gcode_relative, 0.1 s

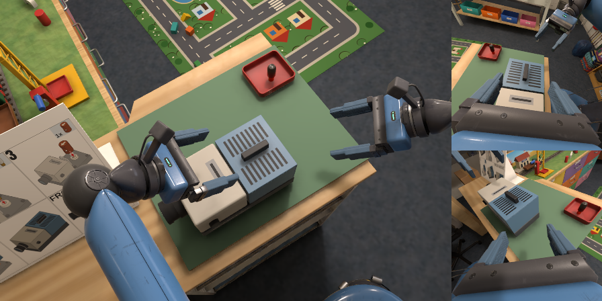R 515 -247 165, 59 59 -55, 71 -70 0, 80. L 612 -21 223, -11 -81 -57, -99 14 0, 94. Camera 391 70 807, 35 -18 -92, -63 -78 -8

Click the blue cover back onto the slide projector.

T2 G91 G1 X-0.3 Y0.5 Z0.3
